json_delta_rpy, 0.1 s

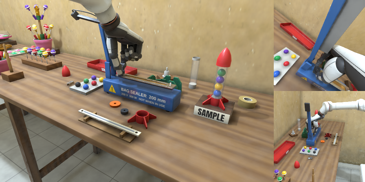R 654 -195 103, 0 0 -100, 100 -5 0, 6, tips 12 44 176, 32 81 178, 9 63 99, -14 59 88, -31 58 79. Base. Camera 59 -600 344, 79 45 -42, 49 -87 0

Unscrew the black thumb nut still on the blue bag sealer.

{"arm": {"grip": 0.00, "thumb": {"thumb_x": 0.0, "thumb_y": 0.0, "thumb_z": 1.0}, "index": {"index_x": 0.9, "index_y": -1.4, "index_z": 0.0}}}
